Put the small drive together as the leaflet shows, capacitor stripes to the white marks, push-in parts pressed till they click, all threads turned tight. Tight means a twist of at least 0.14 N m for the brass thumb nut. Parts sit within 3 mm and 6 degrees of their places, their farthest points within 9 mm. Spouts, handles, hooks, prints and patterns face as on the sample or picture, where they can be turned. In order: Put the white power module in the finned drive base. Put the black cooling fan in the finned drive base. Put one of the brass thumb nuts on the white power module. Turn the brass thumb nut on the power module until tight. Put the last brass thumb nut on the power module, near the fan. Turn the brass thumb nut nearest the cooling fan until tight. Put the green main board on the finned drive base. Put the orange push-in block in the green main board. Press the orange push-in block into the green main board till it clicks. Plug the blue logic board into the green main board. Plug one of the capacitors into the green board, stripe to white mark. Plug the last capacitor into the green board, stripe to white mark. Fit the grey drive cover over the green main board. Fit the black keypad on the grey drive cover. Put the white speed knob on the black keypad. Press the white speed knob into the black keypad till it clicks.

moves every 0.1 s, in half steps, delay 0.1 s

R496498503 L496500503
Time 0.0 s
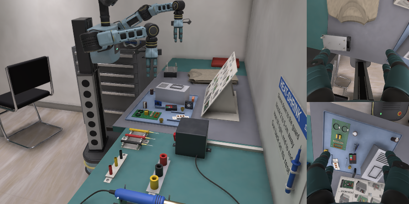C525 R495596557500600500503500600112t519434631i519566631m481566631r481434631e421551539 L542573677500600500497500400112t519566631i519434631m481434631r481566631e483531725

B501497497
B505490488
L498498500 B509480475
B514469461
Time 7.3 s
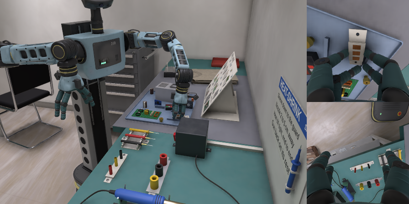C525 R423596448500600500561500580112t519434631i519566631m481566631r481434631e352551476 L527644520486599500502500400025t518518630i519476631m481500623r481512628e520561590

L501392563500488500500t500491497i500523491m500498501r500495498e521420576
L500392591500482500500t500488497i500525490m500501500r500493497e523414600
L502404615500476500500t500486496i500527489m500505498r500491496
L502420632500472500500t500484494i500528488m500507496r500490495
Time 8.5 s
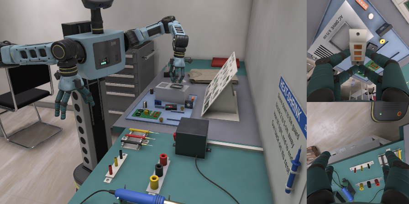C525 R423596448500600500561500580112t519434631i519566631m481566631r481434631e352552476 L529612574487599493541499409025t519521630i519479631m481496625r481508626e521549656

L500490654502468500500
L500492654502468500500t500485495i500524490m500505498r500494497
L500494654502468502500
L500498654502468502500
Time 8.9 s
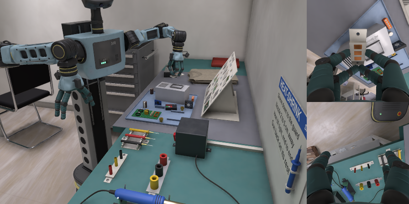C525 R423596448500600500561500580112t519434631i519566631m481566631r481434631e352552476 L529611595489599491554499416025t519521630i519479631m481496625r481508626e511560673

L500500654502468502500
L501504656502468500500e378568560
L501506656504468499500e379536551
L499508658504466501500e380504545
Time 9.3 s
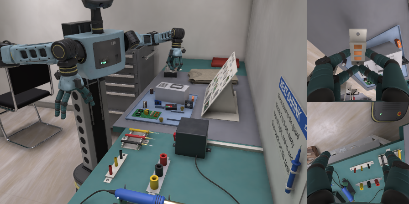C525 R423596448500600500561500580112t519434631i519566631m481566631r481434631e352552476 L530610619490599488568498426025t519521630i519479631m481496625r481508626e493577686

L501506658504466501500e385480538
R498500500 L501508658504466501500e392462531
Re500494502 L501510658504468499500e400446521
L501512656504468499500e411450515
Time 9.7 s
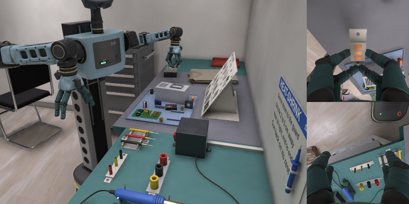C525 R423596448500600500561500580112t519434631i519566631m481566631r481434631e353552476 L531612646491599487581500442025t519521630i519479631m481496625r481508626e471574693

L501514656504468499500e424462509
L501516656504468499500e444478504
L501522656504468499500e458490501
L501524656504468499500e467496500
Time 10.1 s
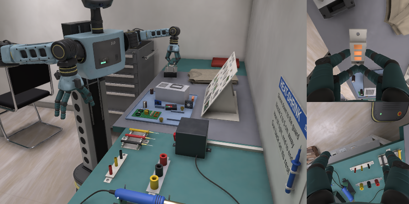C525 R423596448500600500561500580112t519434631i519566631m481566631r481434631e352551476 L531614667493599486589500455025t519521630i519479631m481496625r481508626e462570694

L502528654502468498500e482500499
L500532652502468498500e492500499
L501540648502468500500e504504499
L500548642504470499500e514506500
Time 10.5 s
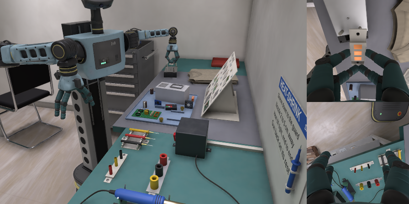C525 R423596448500600500561500580112t519434631i519566631m481566631r481434631e353551476 L532619691496599485596500471025t519521630i519479631m481496625r481508626e458570694

L500552620504476499500e522510500
L498554584504482499500
L498546549
L498528523
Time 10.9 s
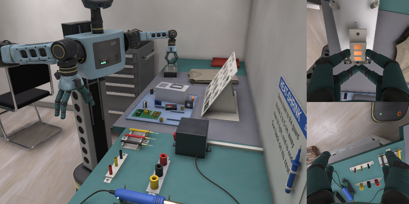C525 R423596448500600500561500580112t519434631i519566631m481566631r481434631e353551476 L532628711498599485599500485025t519521630i519479631m481496625r481508626e461572694

hold
hold
hold
hold
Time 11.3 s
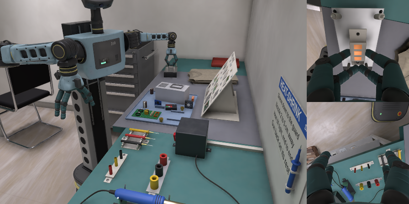C525 R423596448500600500561500580112t519434631i519566631m481566631r481434631e353551476 L532630713498599486599500487025t519521630i519479631m481496625r481508626e462572694

L498504498
L497508496
L497512494
L497514494
L497518496
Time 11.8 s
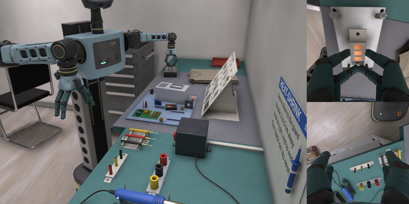C525 R423596448500600500561500580112t519434631i519566631m481566631r481434631e353551476 L532632712498599486599500487025t519521630i519479631m481496625r481508626e461572694

L498522498i501524490m500504498
L500524500i501524490
L500522500i501524490
L500516500i501524490
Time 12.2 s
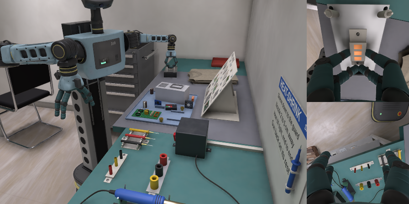C525 R423596448500600500561500580112t519434631i519566631m481566631r481434631e353551476 L532636712498599486599500487025t519521630i519479631m481496625r481508626e462573694

Li501524490
Li501524490
Li502524490
L500502500i502524490m500503499r500496498
Li502524490
Lt500493498i501513496m500502500r500498499
Lt500501500i500501500m500500501r500500501
Lt500502500i500498500m500498500r500502500
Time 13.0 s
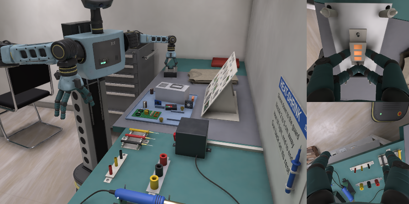C525 R423596448500600500561500580112t519434631i519566631m481566631r481434631e353551476 L532637712498599486599500487027t519522631i519478631m481497624r481507626e462573694

Lt500504500i500496500m500495501r500504501
Lt500507500i500493500m500484504r500513503
Li500493500m500477506r500516504
Lt500502500i500497500m500478505r500514503
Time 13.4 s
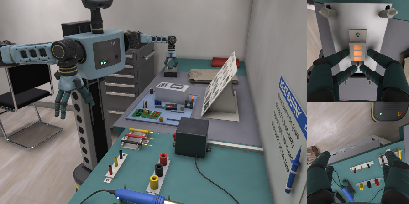C525 R423596448500600500561500580112t519434631i519566631m481566631r481434631e353551476 L532637712498599486599500487040t519528631i519472631m481484628r481517628e462573694

Lm500487503r500510502
L498488500m500495501
L498466500m500499501r500504501
L500442490t500510500i500490500m500490501r500512501e494492501
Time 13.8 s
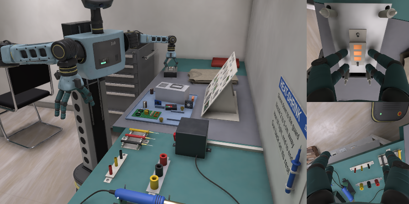C525 R423596448500600500561500580112t519434631i519566631m481566631r481434631e353551476 L532636712498599487599500487040t519528631i519471631m481472630r481526630e461573694

L501424471r500512501
L504418442500502500500i500492500m500491500
L505424410498504500500
L508434383498506500500
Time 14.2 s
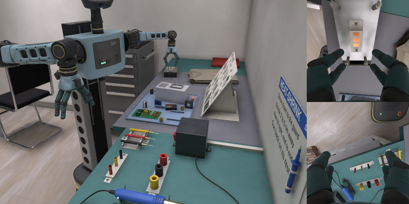C525 R423596448500600500561500580112t519434631i519566631m481566631r481434631e353551476 L533624705499599487599500486059t519538631i519463631m481463631r481537631e459571694

L509448366498508500500e498494500
L510458358498508500500e510498500
L509466354498508500500e520500501
L511472352498508500500e531498501
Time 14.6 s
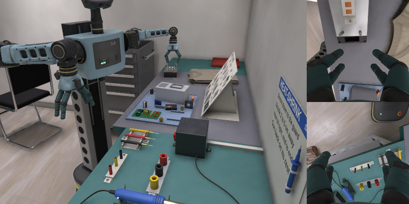C525 R423596448500600500561500580112t519434631i519566631m481566631r481434631e353551476 L534616684498599487598499482059t519538631i519462631m481462631r481538631e459569694

L511476352498508500500e544502498
L511480350498508500500
L511482350498508500500
L511486350498508500500
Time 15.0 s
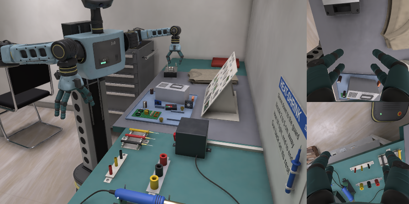C525 R423596448500600500561500580112t519434631i519566631m481566631r481434631e352551476 L536613661498599488597500478059t519538631i519462631m481462631r481538631e467569694

L511490350498508500500
L511492350e594492482
L509494350496508501500e604494470
L509496350496508501500e609494463
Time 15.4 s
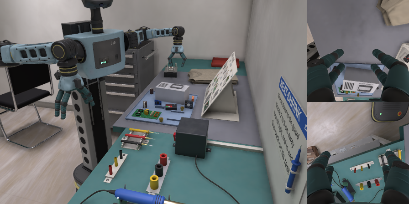C525 R423596448500600500561500580112t519434631i519566631m481566631r481434631e352551476 L538611640497599488597500475059t519538631i519462631m481462631r481538631e477567693

L511496350498508500500
L511500350498508500500
L510502348498508500500
L510504348
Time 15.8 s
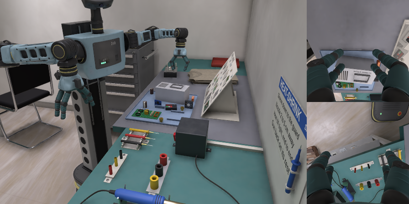C525 R423596448500600500561500580112t519434631i519566631m481566631r481434631e353551476 L540611614496599488595500470059t519538631i519462631m481462631r481538631e499565683

L509506350498506500500
L509510350498506498500
L509512350498508498500
L511516350498508498500
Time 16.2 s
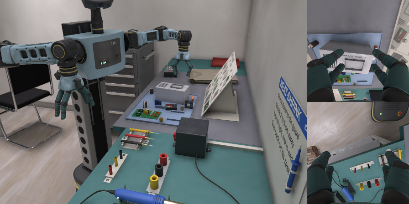C525 R423596448500600500561500580112t519434631i519566631m481566631r481434631e352551476 L541612593495599488594501467059t519538631i519462631m481462631r481538631e512564672

L511520350498508498500e574492374
L511526352498508498500
L509532354498508498500
L510542360498506498500
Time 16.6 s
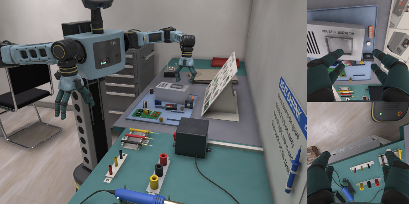C525 R423596448500600500561500580112t519434631i519566631m481566631r481434631e352551476 L543615570495599488593501463059t519538631i519462631m481462631r481538631e524563653

L510556368498506498500
L506564393
L504566428498504498500
L502554463
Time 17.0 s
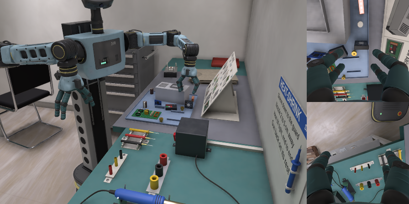C525 R423596447500600500561500580112t519434631i519566631m481566631r481434631e352551476 L544625549494599488591501460059t519538631i519462631m481462631r481538631e530566630

L502534486
hold
hold
hold
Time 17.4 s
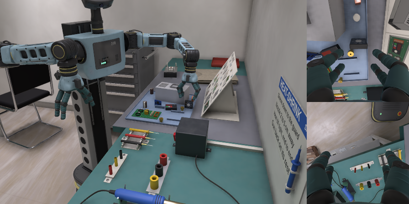C525 R423596448500600500561500580112t519434631i519566631m481566631r481434631e352551476 L545629547494599488591500459059t519538631i519462631m481462631r481538631e530568628

hold
L498512500500496500500
L500526498498492500500
L500538498
L500540500
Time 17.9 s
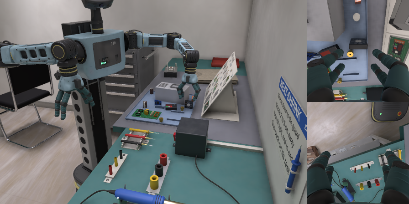C525 R423596448500600500561500580112t519434631i519566631m481566631r481434631e352551476 L544631546495599487592500460059t519538631i519462631m481462631r481538631e530568628

L500532502
L498522502
hold
L498504502
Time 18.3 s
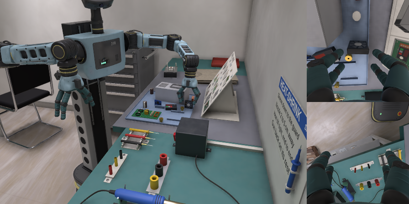C525 R423596448500600500561500580112t519434631i519566631m481566631r481434631e352551476 L545636546495599487593500462059t519538631i519462631m481462631r481538631e530571627

hold
Lt500494500i500506500m500506500r500494500
Lt500488500i500512500m500512500r500488500
Lt500492500i500508500m500508500r500492500
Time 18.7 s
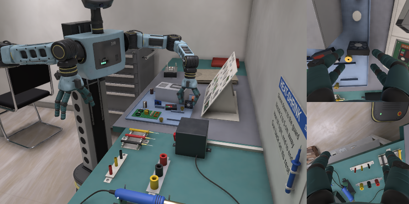C525 R423596448500600500561500580112t519434631i519566631m481566631r481434631e352551476 L545637546495599487593500462054t519535631i519465631m481464631r481536631e530571627

Lt500492499i500513498m500514498r500487498
Lt500481495i500530490m500529491r500471490
Lt500470488i500544478m500542479r500458478
Lt500471489i500542480m500532483r500468483
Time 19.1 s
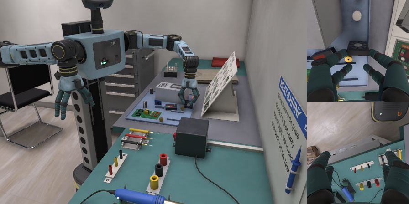C525 R423596448500600500561500580112t519434631i519566631m481566631r481434631e352551476 L545637546495599487593500462040t519528631i519472631m481487627r481513627e530571627

Lt500478492i500535485m500509496r500491496
Lt500485496i500526491m500499501r500501501
Lt500490498i500518495m500492504r500508504
Lt500493499i500513497m500488504r500512505
Lt500496499i500509498m500487504r500514504
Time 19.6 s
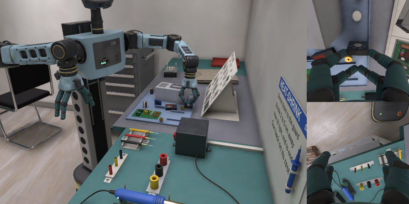C525 R423596448500600500561500580112t519434631i519566631m481566631r481434631e352551476 L545637546495599487593500462041t519528630i519471631m481491626r481509626e530571627

Lt499496500i500508499m500489503r500511503
Lt499494499i500509498m500495501r500505501
Lt500490498i500515496m500504499r500496499
L499498504t500485496i500523493m500513495r500487495
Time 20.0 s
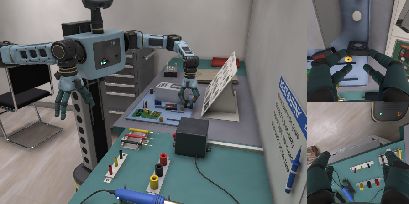C525 R423596448500600500561500580112t519434631i519566631m481566631r481434631e352551476 L545637546495599487593500462042t518529631i519471631m481480629r481521629e530571627

Lt500485496m500513495r500487495
Lt500482496i500526492m500511496r500488496
Lt500484497i500523494m500503500r500496500
Lt500487497i500520495m500497502r500503502
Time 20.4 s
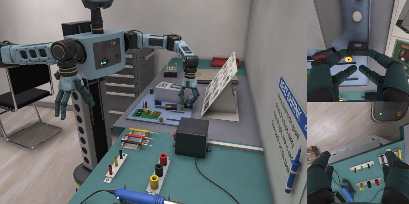C525 R423596448500600500561500580112t519434631i519566631m481566631r481434631e352551476 L544637546495599487593500462040t518528630i519471631m481493625r481507625e530571628

Lt500490498i500516496m500492503r500508503
Lt500493499i500513498m500490504r500510504
L498488502t500495499i500509498m500489503r500511503
L498466502t500496500i500508499m500491503r500509503
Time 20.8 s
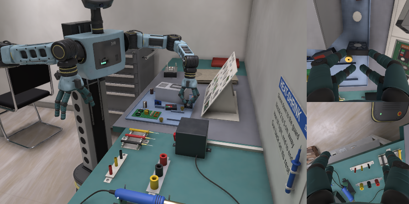C525 R423596448500600500561500580112t519434631i519566631m481566631r481434631e352551476 L544637546495599487593500462041t518528631i519470631m481485628r481515628e530571628

L498434502i500508499r500507502
L499402504t500493499i500512498m500501500r500501500
L497386519t500491498i500515497m500505498r500495498
L493382544502498500500e497454539
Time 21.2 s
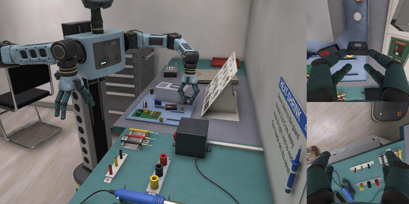C525 R423596448500600500561500580112t519434631i519566631m481566631r481434631e352551476 L544627547495599486593500462042t518528631i519470631m481479630r481521630e530566629

L491396577502496500500i499514497m500503499r500496499e491458566
L488416606500494500500t500492498i499513497m500500501r500499500
L486438628500494502500t500493499i499512498m500498501r500502501
L484456641500494502500t500494499i499511498m500497501r500503501
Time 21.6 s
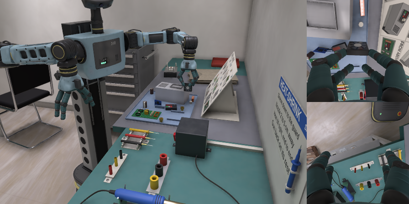C525 R423596448500600500561500580112t519434631i519566631m481566631r481434631e352552476 L543611558496599486593499464041t518528631i519470631m481483629r481517629e528561643

L483470647502494502500i499510498r500503501
L481482647502492502500t500494499i499509498m500497500r500503500
L481490649502492502500i499509498r500502500
L479496650502492502500i499511498m500499500
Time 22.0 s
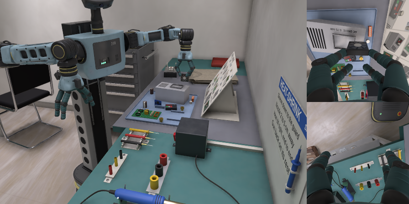C525 R423596448500600500561500580112t519434631i519566631m481566631r481434631e352552476 L541606577496599486595499467042t518528631i519470631m481480630r481520630e522561658

L481500651502492502500t500491498i499514497m500504499r500496499
L481504649502492502500t500490498i499517496m500507499r500494499
L481508649i499517496r500494499
L481510649502494502500i499516496m500503499r500497499e382522579
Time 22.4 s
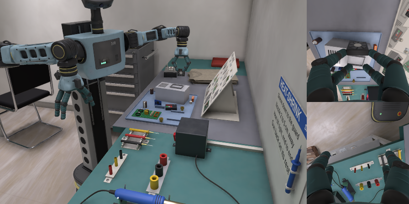C525 R423596448500600500561500580112t519434631i519566631m481566631r481434631e352552476 L539606601497599486596499472041t518528631i519470631m481482629r481518629e508564676

L479512650502492500500t500492498i499513497m500498500r500501500e376524572
L479516650502492500500t500494499i499510498m500495501r500505501e378526558
L479520650502492502500t500495499i499509498m500493501r500506501e378522547
L481522649502492502500i499508498m500494501r500506501e386520534
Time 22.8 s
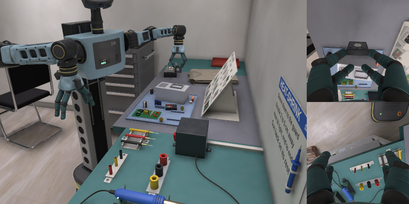C525 R423596448500600500561500580112t519434631i519566631m481566631r481434631e353552476 L536608627497599486597499476042t518528631i519470631m481482629r481518629e484568691

L481522649502492502500t500494499i499510498m500498501r500502501
L481524649502492500500t500491498i499515497m500505499r500496499
L481528649t500488497i499520495m500510497r500490497
L481530647502494500500i499520495e414508505
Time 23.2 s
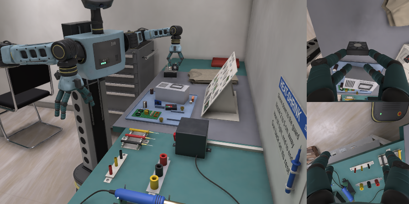C525 R423596448500600500561500580112t519434631i519566631m481566631r481434631e353552476 L534611647497599486598500480042t518528631i519470631m481480630r481520630e471570694

L481534647502492500500t500489498i499518496m500504499r500496499e429508500
L481538647502492500500t500491498i498515497m500498501r500502501e443508498
L482542643502492500500t500493499i498512498m500494502r500506502e451510496
L483548635502494500500t500495499i498510498m500493502r500507502
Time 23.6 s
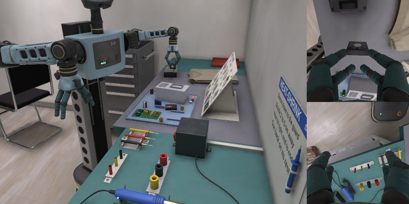C525 R423596448500600500561500580112t519434631i519566631m481566631r481434631e353552476 L531616672498599485599500484041t518528631i519470631m481486628r481514628e457572694

L485550612502494500500t500496500i498508499m500493502r500507502
L488550581t500495499i498509498
L492540548t500493499i498512498m500500501r500501500
L496526523t500491498i498515497m500504499r500496499
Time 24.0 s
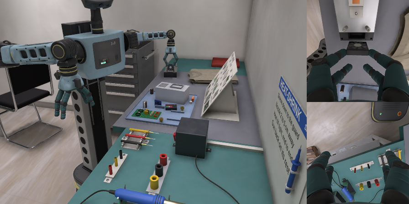C525 R423596448500600500561500580112t519434631i519566631m481566631r481434631e353552476 L529623688498599485599499487042t518528631i519470631m481479630r481521630e454572694

Lt500490498i498516496m500506498r500494498
Li498515497
Lt500492498i498513497m500501500r500499500
L498500500t500493499i498512498m500498501r500502501
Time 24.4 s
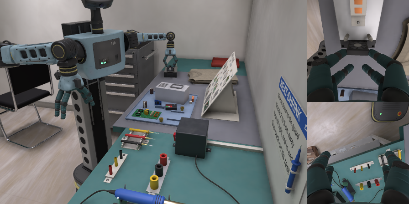C525 R423596448500600500561500580112t519434631i519566631m481566631r481434631e353552476 L529626691499599486599500487041t518528631i519471631m481484629r481517628e454573694

Lt500494499i498510498m500496501r500504501
Li498509498m500496501r500504501
Lt500495499i498508499m500496501r500504501
L500500498i498509498
Lt500493499i498512498m500501500r500499500
